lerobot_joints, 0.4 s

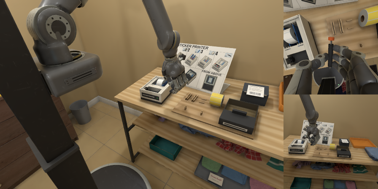R joints 2 47 -25 122 86 28 -14, 531 -172 144, 25 3 -97, -19 -98 -8, 8, tips 0 -17 175, 30 14 178, 0 15 178, -30 15 178. Torso joints 924. Base. Camera -122 -580 572, 59 62 -52, 67 -73 -11
{"j1.pos": 2.3, "j2.pos": 46.7, "j3.pos": -24.9, "j4.pos": 122.5, "j5.pos": 86.3, "j6.pos": 28.1, "j7.pos": -13.7, "grip.pos": 6, "thumb_x.pos": 0.0, "thumb_y.pos": -17.1, "thumb_z.pos": 175.0, "index_x.pos": 30.3, "index_y.pos": 14.4, "index_z.pos": 178.3, "middle_x.pos": 0.0, "middle_y.pos": 14.6, "middle_z.pos": 177.8, "ring_x.pos": -30.3, "ring_y.pos": 14.9, "ring_z.pos": 178.1, "t1.pos": 923.7, "forward.pos": 0.0, "left.pos": 0.0, "turn_left.pos": 0.0}

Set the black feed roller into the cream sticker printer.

{"j1.pos": -1.8, "j2.pos": 45.3, "j3.pos": -23.0, "j4.pos": 123.6, "j5.pos": 81.1, "j6.pos": 25.4, "j7.pos": -34.6, "grip.pos": 0, "thumb_x.pos": 0.0, "thumb_y.pos": 14.1, "thumb_z.pos": 157.3, "index_x.pos": 30.3, "index_y.pos": -4.1, "index_z.pos": 170.5, "middle_x.pos": 0.0, "middle_y.pos": -1.8, "middle_z.pos": 170.3, "ring_x.pos": -30.3, "ring_y.pos": -2.2, "ring_z.pos": 170.6, "t1.pos": 922.9, "forward.pos": 0.2, "left.pos": 0.0, "turn_left.pos": 0.0}
